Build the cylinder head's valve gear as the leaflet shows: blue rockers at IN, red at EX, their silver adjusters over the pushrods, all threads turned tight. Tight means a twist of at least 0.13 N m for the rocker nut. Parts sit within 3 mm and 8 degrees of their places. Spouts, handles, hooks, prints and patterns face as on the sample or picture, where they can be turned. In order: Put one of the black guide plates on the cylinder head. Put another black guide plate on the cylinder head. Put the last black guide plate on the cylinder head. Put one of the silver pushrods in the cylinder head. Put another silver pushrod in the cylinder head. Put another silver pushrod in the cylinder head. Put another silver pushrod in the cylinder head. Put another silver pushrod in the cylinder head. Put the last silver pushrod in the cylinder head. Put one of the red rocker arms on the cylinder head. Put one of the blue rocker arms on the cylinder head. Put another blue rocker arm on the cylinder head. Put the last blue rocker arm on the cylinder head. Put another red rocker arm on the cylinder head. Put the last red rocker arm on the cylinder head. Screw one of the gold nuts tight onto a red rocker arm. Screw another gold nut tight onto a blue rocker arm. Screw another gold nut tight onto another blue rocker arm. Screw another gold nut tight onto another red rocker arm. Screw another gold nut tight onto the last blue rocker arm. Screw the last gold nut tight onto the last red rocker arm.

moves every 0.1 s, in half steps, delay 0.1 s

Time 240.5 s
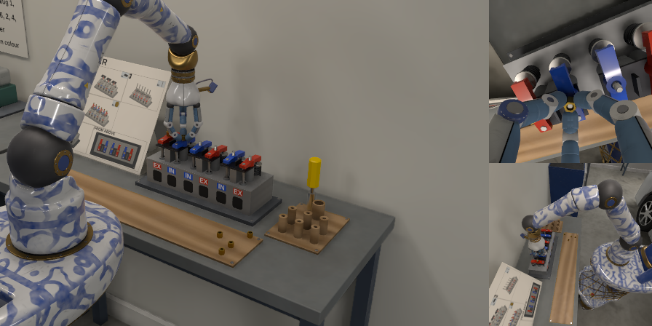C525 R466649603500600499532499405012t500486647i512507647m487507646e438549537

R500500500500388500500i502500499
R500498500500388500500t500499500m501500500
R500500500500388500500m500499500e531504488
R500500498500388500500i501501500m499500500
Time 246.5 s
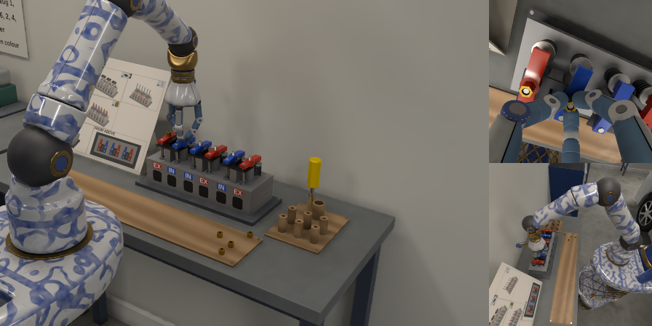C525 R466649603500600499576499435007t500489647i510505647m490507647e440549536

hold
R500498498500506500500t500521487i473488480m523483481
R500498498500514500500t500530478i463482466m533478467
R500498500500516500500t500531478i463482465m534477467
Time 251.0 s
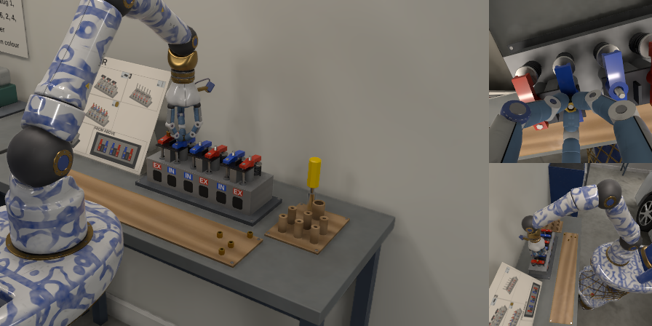C525 R466650603500600499524499403005t500489646i510505646m491506646e437549537

Rt500509496i487496494m509491494
Rt500499500i500501500m499500500
Rt500499500i501501500m499500500
Rt500499499i501501499m499500499
Rt500499499i501501499m498501499
Rt500495499i504504499m495502499
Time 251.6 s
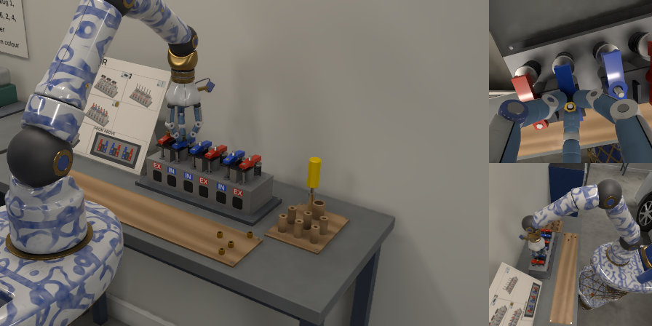C525 R466649603500600499523499403011t500486647i513505646m489508646e437549537

Rt500492499i506506500m493503500
Rt500493500i505504501
Rt500497501
hold
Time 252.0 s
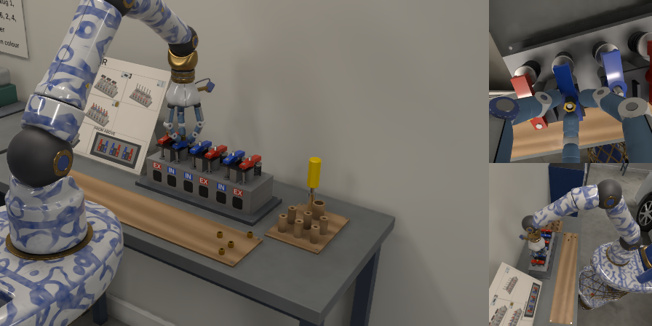C525 R466649603500600499523499403025t500479646i518510646m483510646e437549537

hold
hold
R500484500t500503500i497499500m501499501
R502472498500496500500t500504500i496498500m503498501
R507472484500478500500t500502499i499499499m500499500
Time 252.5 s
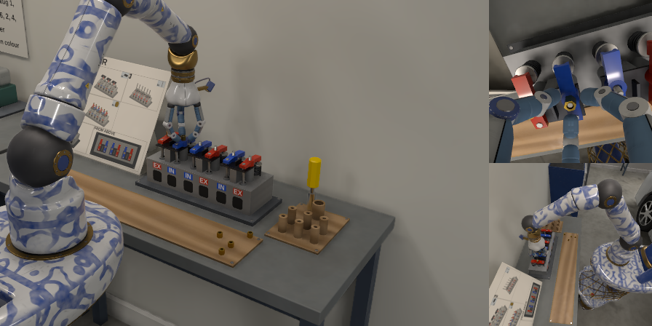C525 R466647603500600499524499403024t500480647i517510647m482510647e437548536

R514478467500456500500t500508497i491495496m508495496
R522490447500430500500t500501500i499499500m502499500
R527502434500410500500i500500501
R531510426500400500500
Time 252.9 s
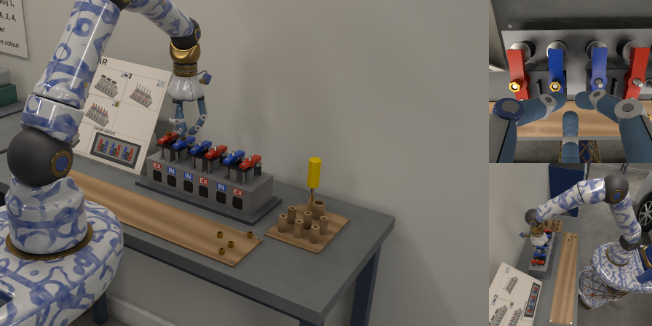C525 R470644594500600499561499421013t500485646i512507645m487508646e439543528

R533514424500396500500
R534520422500394502500
R531524424498396502500e529490454
R531526424498396500500e529494454
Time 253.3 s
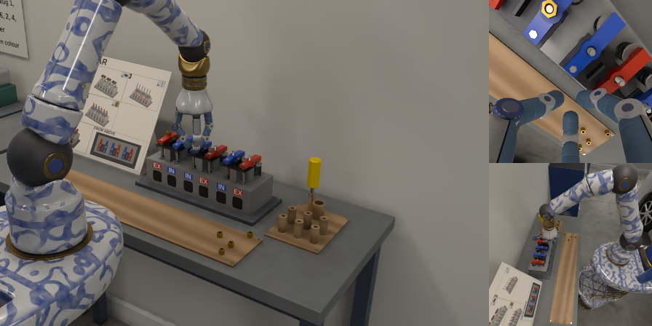C525 R477648577500600500599500488017t500483647i514508646m486509647e444540517

R533528424500396500500
R533532424500394500500
R531534424498394500500
R532540422498394500500
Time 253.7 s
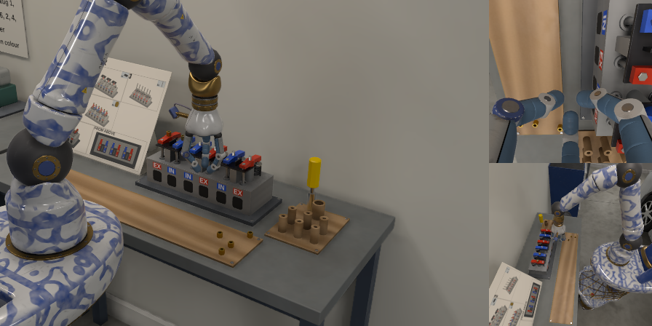C525 R483655560500600500578500563017t500483647i514508646m486509647e450539508

R531546424500396500500
R529552430500402500500
R526554438498414500500e549522463
R521554451498432500500
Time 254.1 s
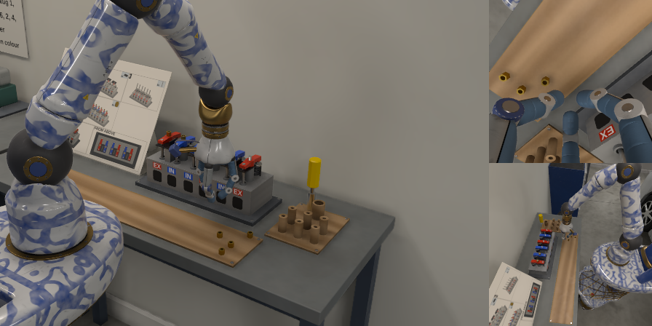C525 R490665544499600500513500599017t500483647i514508646m486509647e459543499

R514550467500452500500
R507540482500474498500
R503526492500490498500
R500512498
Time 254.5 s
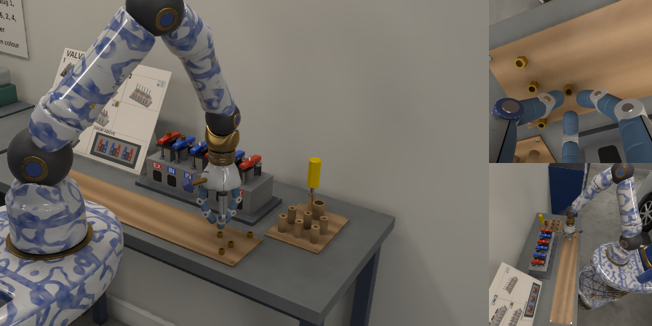C525 R492675538499600500482500598017t500483647i514508646m486509647e466547498

R500504500
hold
hold
R500510500
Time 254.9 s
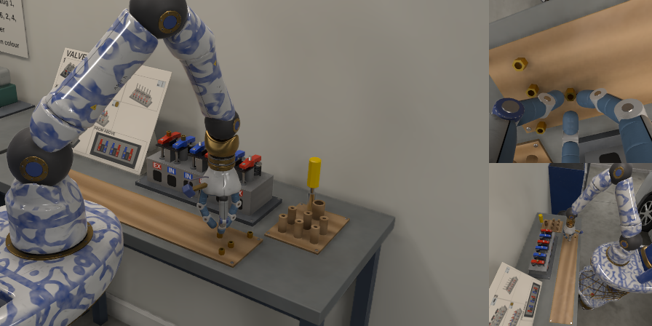C525 R492676538500600500481500598017t500483647i514508646m486509647e466548498

R500522500500498500500
R500524500
R500518498
R500508500
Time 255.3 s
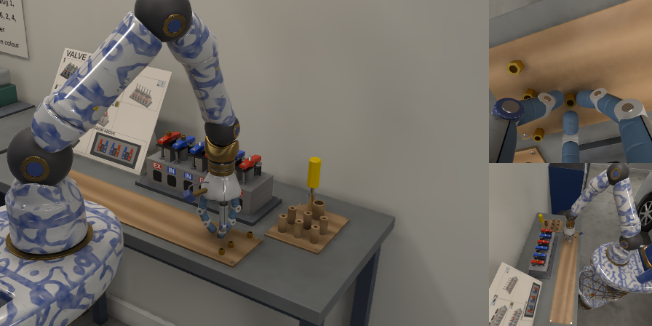C525 R492681538500600500480500598017t500483647i514508646m486509647e469550500

hold
hold
hold
Rt500505500i496498500m505497500
hold
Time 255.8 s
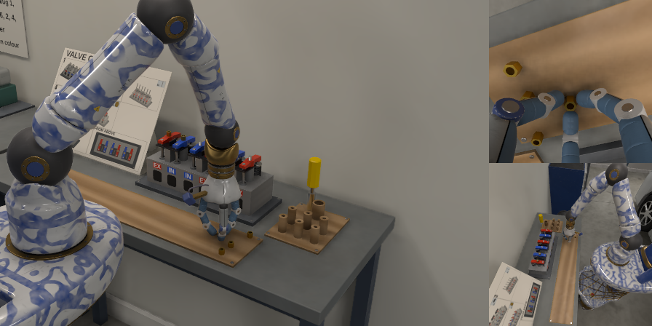C525 R492681538500600500480500598015t500484647i514508647m486508647e469550500

Rt500505500i496498500m505497500
Rt500505500i495497500m505497500
Rt500504498i495497497m506496497
Rt500507496i490494494m511494493
R500502500t500511493i486492490m515491489
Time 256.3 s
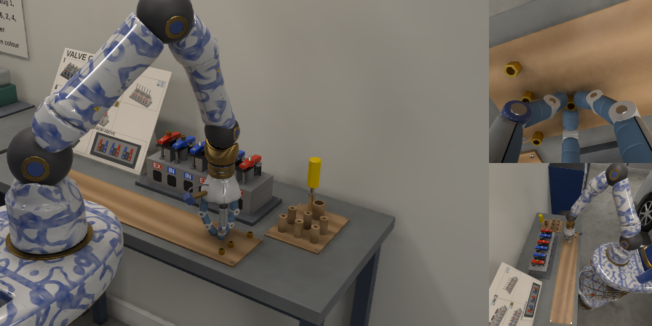C525 R492681538500600500480500598008t500488647i511506647m490506648e469550500

Rm514492491
R500492500i487493492
R500480502500498500500t500510495m513492492
R495466514500482500500
